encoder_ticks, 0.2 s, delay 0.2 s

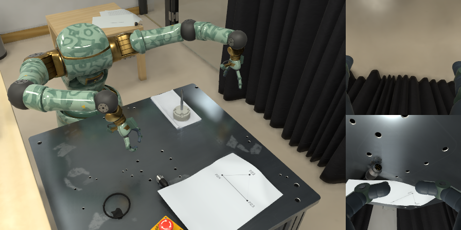R joints 127 23 -98 80 98 -61 -77, 589 3 77, 35 35 -87, -70 71 1, 19, tips 0 -16 84, 0 14 84. L joints -33 103 64 73 95 -100 -6, 436 475 70, 1 0 -100, -100 2 -1, 83, tips 0 50 96, 0 -49 97. Torso joints 17. Camera 1238 -247 761, -67 38 -63, 50 87 0
3495,2315,928,2960,3168,1355,1167,19,0,-16,84,0,14,84,1674,3223,2779,2881,3124,909,1982,83,0,50,96,0,-49,97,17

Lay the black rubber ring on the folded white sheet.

3435,2272,926,2664,3241,1283,913,18,0,-15,85,0,14,85,1671,3223,2778,2881,3125,912,1982,83,0,50,97,0,-49,97,19
